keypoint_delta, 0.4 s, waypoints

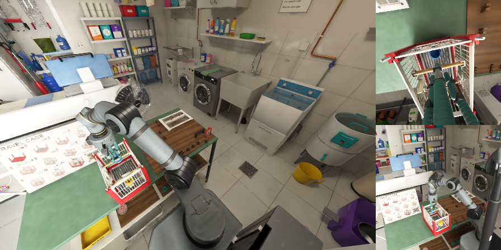R -422 628 424, 0 100 0, 30 0 95, 30. Base. Camera 798, 0 66 75, 100 0 0

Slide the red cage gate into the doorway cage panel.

R520430509499500502501500502 B500500500
